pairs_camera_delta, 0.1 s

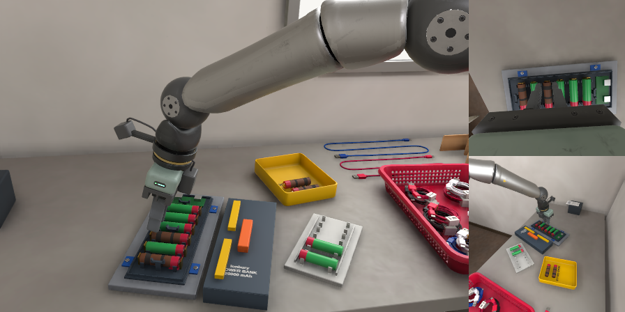R -135 110 730, -28 85 44, 13 -42 90, 21. Camera 1301, 3 -90 -43

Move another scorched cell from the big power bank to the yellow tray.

position x=+0 y=+3 z=+2
